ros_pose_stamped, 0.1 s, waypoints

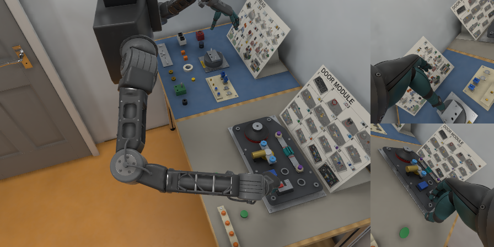R 403 -568 121, 1 -1 -100, 82 57 0, 40, tips 15 19 124, 24 74 125, 6 74 125, -10 40 66. L 417 252 254, 0 -1 -100, -98 20 0, 96, tips 15 12 123, 21 -106 124, 4 -106 125, -13 -107 122. Base. Camera 161 -1026 1097, 0 64 -77, 99 -10 -8
right_pose: {position: {x: 0.4030, y: -0.5678, z: 0.1213}, orientation: {x: 0.464, y: 0.886, z: -0.002, w: 0.004}}
right_gripper: {position: 0.0400}
right_thumb: {thumb_x: 0.0151, thumb_y: 0.0193, thumb_z: 0.1241}
right_index: {index_x: 0.0236, index_y: 0.0745, index_z: 0.1253}
right_middle: {middle_x: 0.0060, middle_y: 0.0742, middle_z: 0.1252}
right_ring: {ring_x: -0.0099, ring_y: 0.0400, ring_z: 0.0660}
left_pose: {position: {x: 0.4171, y: 0.2519, z: 0.2541}, orientation: {x: 0.633, y: -0.774, z: 0.004, w: 0.001}}
left_gripper: {position: 0.0960}
left_thumb: {thumb_x: 0.0150, thumb_y: 0.0121, thumb_z: 0.1231}
left_index: {index_x: 0.0210, index_y: -0.1057, index_z: 0.1242}
left_middle: {middle_x: 0.0040, middle_y: -0.1063, middle_z: 0.1253}
left_ring: {ring_x: -0.0125, ring_y: -0.1068, ring_z: 0.1216}
base: {forward: 0.0000, left: 0.0000, turn_left: 0.000}

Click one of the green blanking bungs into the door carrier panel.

right_pose: {position: {x: 0.3801, y: -0.5778, z: 0.1115}, orientation: {x: 0.419, y: 0.908, z: -0.004, w: 0.000}}
right_gripper: {position: 0.0405}
right_thumb: {thumb_x: 0.0152, thumb_y: 0.0189, thumb_z: 0.1241}
right_index: {index_x: 0.0236, index_y: 0.0747, index_z: 0.1253}
right_middle: {middle_x: 0.0060, middle_y: 0.0745, middle_z: 0.1252}
right_ring: {ring_x: -0.0099, ring_y: 0.0400, ring_z: 0.0664}
left_pose: {position: {x: 0.4173, y: 0.2517, z: 0.2541}, orientation: {x: 0.638, y: -0.770, z: 0.002, w: -0.001}}
base: {forward: 0.0004, left: -0.0001, turn_left: 0.000}
